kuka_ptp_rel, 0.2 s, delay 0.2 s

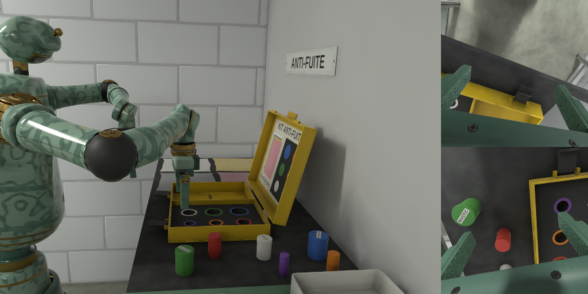R joints 83 64 -73 113 126 -117 102, 440 -316 988, 0 2 -100, 26 97 2, 110. L joints 104 21 -101 118 114 -94 113, 387 40 970, 9 -2 -100, 21 98 0, 110. Torso joints 323. Base. Camera 121 -1138 1328, 46 86 -22, 89 -46 2

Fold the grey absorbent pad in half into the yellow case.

R: PTP_REL {A1 0.09, A2 -0.03, A3 -0.01, A4 0.05, A5 0.11, A6 -0.09, A7 0.14}
